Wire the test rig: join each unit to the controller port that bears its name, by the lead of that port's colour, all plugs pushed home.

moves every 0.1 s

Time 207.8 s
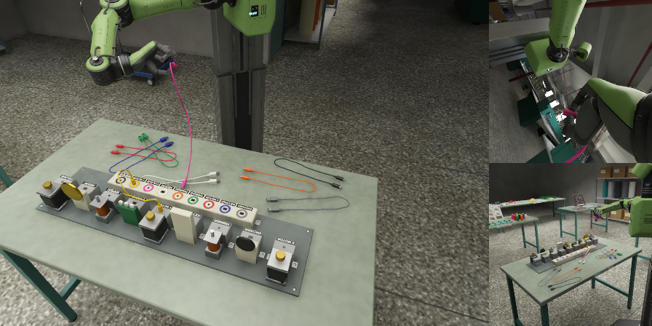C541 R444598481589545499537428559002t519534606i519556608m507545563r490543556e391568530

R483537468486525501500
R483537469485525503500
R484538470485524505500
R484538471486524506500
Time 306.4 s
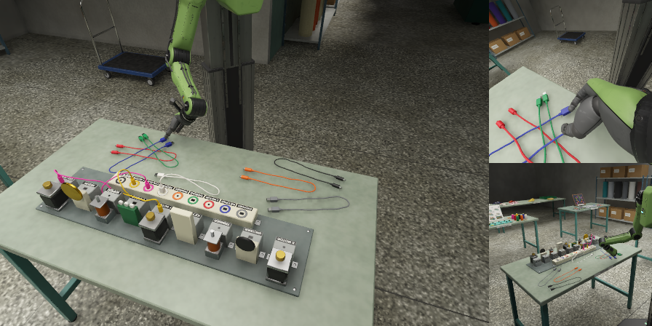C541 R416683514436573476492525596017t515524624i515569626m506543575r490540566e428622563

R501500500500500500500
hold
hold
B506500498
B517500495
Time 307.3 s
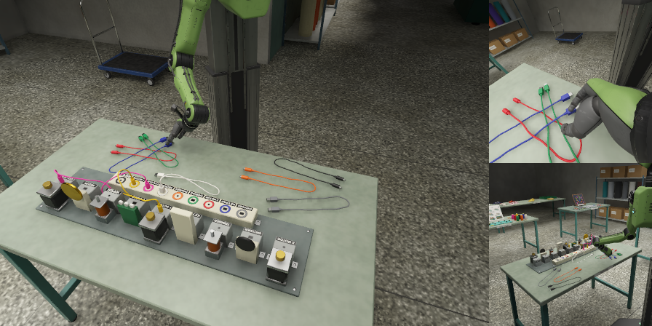C541 R420683500435573478495525597017t515524624i515569626m506543575r490540566e434622550

B562499484
B564499484
B565499482
B563499483
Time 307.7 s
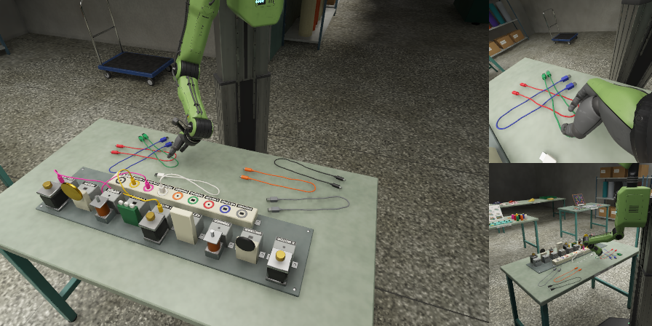C541 R426683479434573481500525597017t515524624i515569626m506543575r490540566e443622528

B557499485
B550499487
B541499490
B530500493
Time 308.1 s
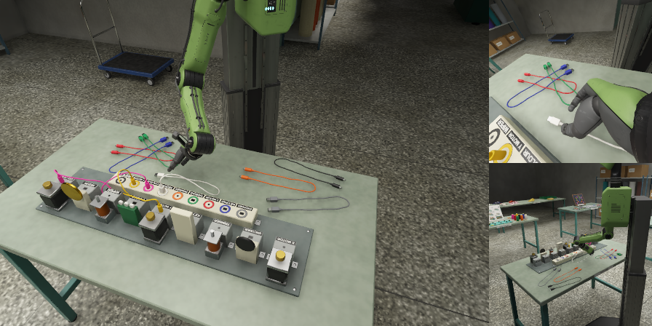C541 R430683461433573484504525597017t515524624i515569626m506543575r490540566e449622509

B519500496
hold
hold
R498500502500501500500 B500500500
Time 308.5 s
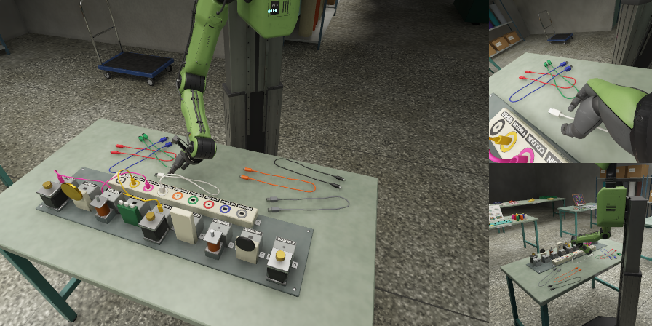C541 R431683457433573485505525597017t515524624i515569626m506543575r490540566e450622505

R492506502505504502500
R486511501510508504500
R484511503511510505500
R484509507511510505500
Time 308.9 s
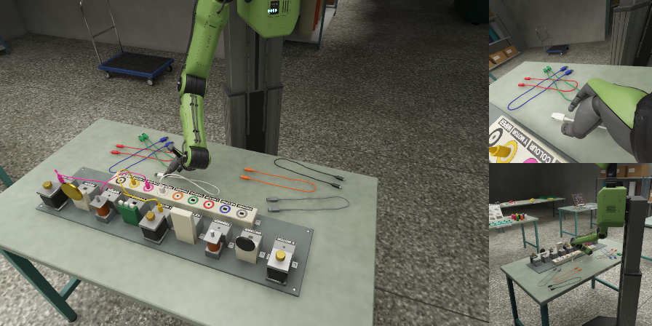C541 R426687459429570500513514598017t515524624i515569626m506543575r490540566e452622497

R485509507512507501500
R487511504511504497500
R492512501506501496500
R496511500
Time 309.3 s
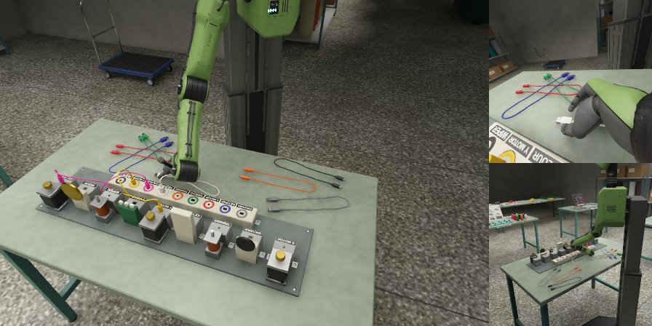C541 R420691462430570515520499598017t515524624i515569626m506543575r490540566e455619487

R499508500500500498500
R500505501
hold
hold
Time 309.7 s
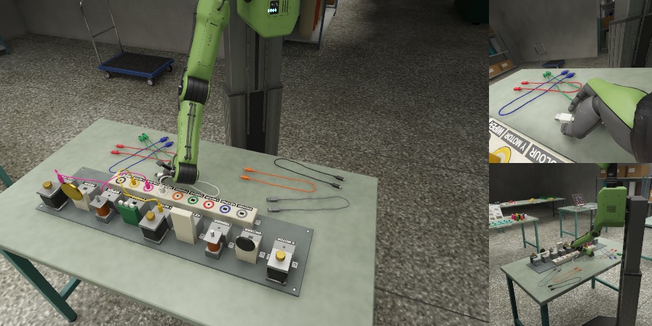C541 R420694462431571515520499598017t516524624i515569626m506543575r490540566e456619485

hold
R500501500
Rt499505500i500495500
hold
